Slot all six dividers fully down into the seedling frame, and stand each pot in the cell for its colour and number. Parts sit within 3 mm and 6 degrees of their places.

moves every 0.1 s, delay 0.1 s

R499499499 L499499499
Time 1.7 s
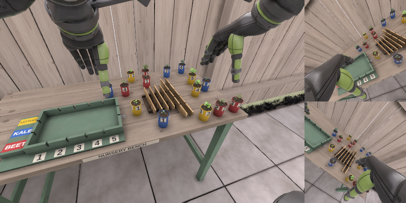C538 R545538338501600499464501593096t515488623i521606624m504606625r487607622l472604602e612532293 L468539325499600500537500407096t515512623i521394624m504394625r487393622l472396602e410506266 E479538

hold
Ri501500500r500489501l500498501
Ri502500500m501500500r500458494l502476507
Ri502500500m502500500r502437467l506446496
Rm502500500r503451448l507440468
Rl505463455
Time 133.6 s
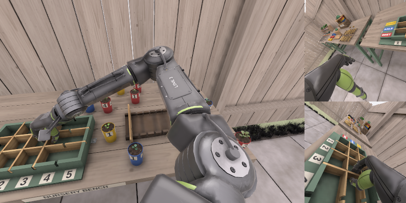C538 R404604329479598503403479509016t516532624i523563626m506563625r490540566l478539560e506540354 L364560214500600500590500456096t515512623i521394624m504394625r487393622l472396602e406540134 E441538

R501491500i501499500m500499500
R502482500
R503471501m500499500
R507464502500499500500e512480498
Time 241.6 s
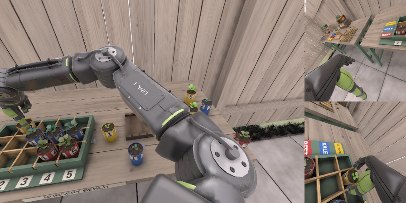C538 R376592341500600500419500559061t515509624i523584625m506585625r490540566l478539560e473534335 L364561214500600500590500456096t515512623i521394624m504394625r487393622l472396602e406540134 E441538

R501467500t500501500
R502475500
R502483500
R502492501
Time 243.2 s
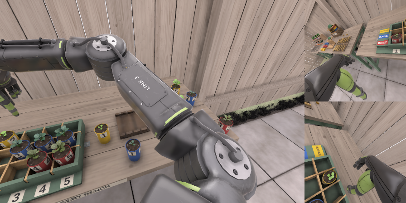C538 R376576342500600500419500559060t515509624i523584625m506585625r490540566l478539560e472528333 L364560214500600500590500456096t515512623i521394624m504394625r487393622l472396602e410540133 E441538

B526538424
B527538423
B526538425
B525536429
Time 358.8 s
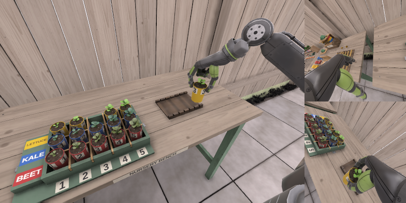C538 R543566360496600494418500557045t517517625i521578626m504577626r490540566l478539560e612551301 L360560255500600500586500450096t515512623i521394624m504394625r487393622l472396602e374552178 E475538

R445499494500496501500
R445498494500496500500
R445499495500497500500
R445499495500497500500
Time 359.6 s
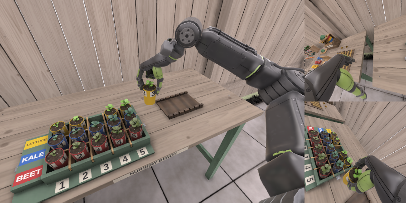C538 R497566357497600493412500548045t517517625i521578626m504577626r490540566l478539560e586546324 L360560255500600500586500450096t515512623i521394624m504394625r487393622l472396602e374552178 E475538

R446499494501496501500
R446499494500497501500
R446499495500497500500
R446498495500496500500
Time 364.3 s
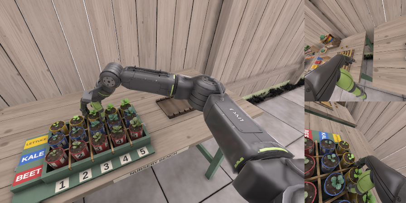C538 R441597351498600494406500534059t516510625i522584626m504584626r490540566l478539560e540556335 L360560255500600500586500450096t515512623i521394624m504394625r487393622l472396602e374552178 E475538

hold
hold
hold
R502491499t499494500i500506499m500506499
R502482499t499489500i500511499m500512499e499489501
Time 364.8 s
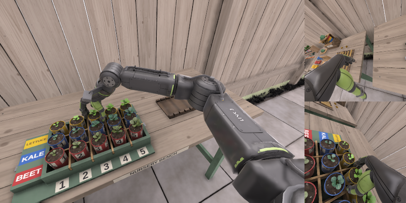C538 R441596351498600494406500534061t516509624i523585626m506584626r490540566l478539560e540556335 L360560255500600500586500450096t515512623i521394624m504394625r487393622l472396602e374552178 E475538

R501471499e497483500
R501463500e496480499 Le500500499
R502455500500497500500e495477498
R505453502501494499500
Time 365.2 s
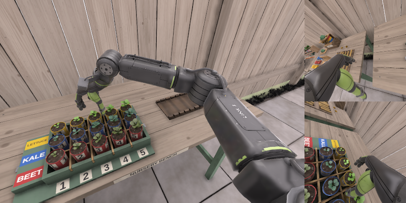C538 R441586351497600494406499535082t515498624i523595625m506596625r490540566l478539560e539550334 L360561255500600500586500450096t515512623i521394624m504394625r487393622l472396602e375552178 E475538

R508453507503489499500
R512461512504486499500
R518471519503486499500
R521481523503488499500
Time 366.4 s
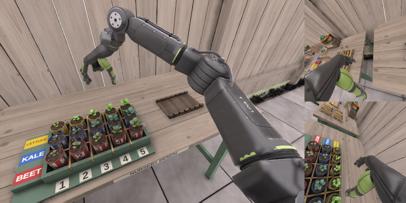C538 R451562363501600500400501509083t515498624i523595625m506596625r490540566l478539560e538540333 L360560255500600500586500450096t515512623i521394624m504394625r487393622l472396602e374552178 E475538

hold
hold
hold
hold
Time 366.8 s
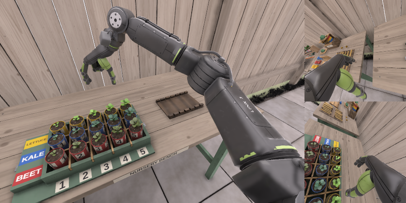C538 R451562363501600500400501509083t515498624i523595625m506596625r490540566l478539560e538540333 L360560255500600500586500450096t515512623i521394624m504394625r487393622l472396602e374552178 E475538

done
